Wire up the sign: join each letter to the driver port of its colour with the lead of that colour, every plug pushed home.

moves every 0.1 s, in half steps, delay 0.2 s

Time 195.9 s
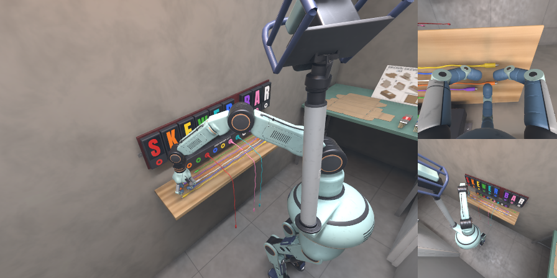C534 R444701426497600500401498487023t500481633i517510632m484510633e522593418

R500500500
hold
hold
R498512500
R498528500
R498544500
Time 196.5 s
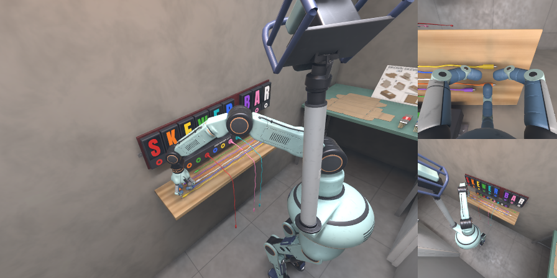C534 R444701425500600500401500485023t500481633i517510632m484510633e520596418

R496552499
R498548500
R500534500
R500520502
R500512500
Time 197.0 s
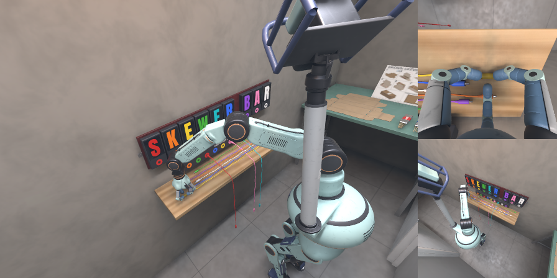C534 R443711425501600500401501485023t500481633i517510632m484510633e517603418

hold
hold
hold
Rm500499500
hold
